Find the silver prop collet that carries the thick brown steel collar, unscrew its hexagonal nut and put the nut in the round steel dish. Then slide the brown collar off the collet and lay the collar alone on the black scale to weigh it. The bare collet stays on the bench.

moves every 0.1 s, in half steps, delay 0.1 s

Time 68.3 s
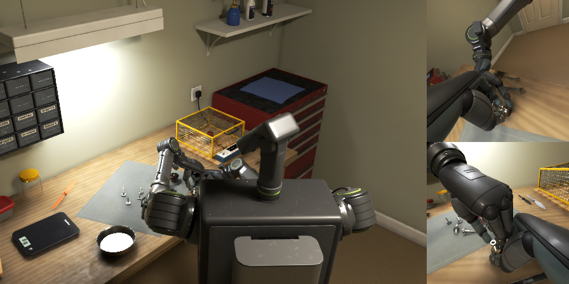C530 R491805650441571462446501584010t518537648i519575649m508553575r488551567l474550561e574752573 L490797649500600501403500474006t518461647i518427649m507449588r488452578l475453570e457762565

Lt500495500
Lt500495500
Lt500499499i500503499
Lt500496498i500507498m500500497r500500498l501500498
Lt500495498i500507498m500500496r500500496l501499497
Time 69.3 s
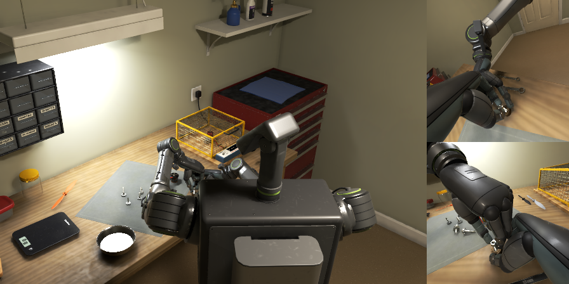C530 R491804650441572462446500584010t518537648i519575649m508553575r488551567l474550561e574753573 L490797649500600500403500474001t518457648i519430649m507448583r488452574l475452567e457762565

L503498497500458500500i500502500m500500499
L503498497500440500500t500498499r500499500
L503498497500432500500
L501498499500428500500t500497499l501500501
L501498499501428501500t500495499i500503499
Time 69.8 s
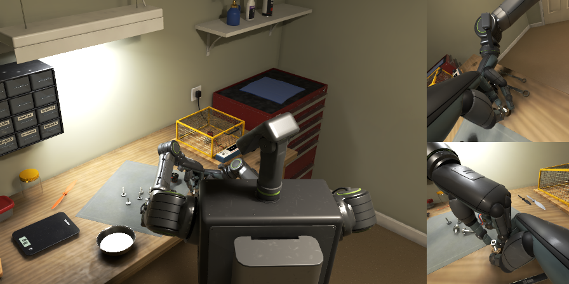C530 R491804650441572462446500584010t518537648i519575649m508553575r488551567l474550561e574753573 L490797649500600500411500454001t518458647i519430649m507448580r488451571l474452565e457768560

L501498499501428501500r500500499l500499500
L501498499501428501500t500495499i501504499m500500499l500499499
L503498497501428501500t500494499i501505499m500500498r500499498l500499498
L501498499501428501500m500500497r500499498
L504498498501428501500l500500498
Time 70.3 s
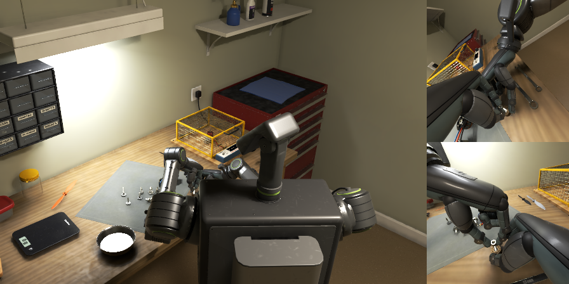C530 R491804650441572462446500584010t518537648i519575649m508553575r488551567l474550561e574753573 L490797649500600500446500416001t518457648i519430649m508448579r488451571l474451564e462776553

L501498499501430501500r499499498
L503494497500448500500
L501490499
L501490499
Lt500495498
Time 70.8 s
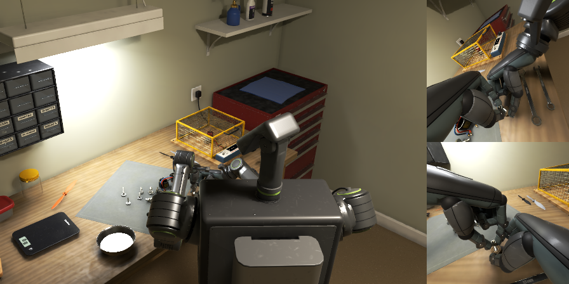C530 R491804650441572462446500584010t518537648i519575649m508553575r488551567l474550561e574753573 L490796649501600500483500401001t518457648i519430649m508448577r488449568l474451562e470781549

Lt501493498i501506498
hold
Lt500495499i500504499r500500501l501500501
Lt500497499i500502499m500500502r500501502l501500502
L501500499r500501502
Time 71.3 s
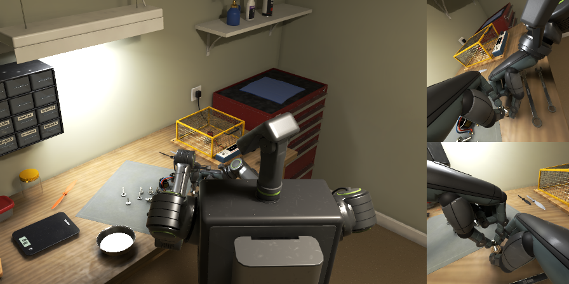C530 R491804650441572462446500584010t518537648i519575649m508553575r488551567l474550561e574753573 L490795649500600500485500401000t518455647i519432649m508448577r488449568l474451562e471780550

hold
L501504499t500499500i500501500m500500499r500500499l500500499
L501508499t500500501i500500501
R503500494 Lt500501500r500499499
L501506499500504500500i500499500m500500499
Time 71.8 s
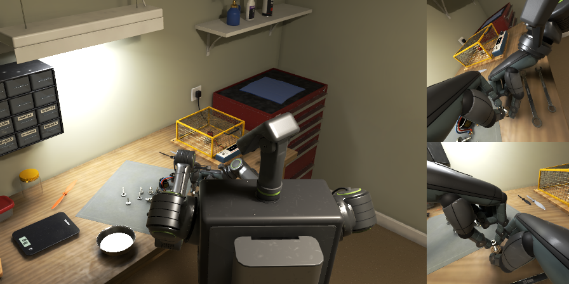C530 R491804650441572462446500584009t518537648i519576649m508553575r488551567l474550561e574753573 L490796649500600500485500401000t517457648i519430650m508448578r488450569l474451563e471780550

L501504499501532501500t501500499i500499499
L501500499501562501500t500502499i499497499
L501498499500588500500t500505500i499495500m500500502r500501502l500500502
L500496500500602500500t500506500i499495500r500502505l500500503
L500496500500608497500i499498500m500501508r500500504l500500504
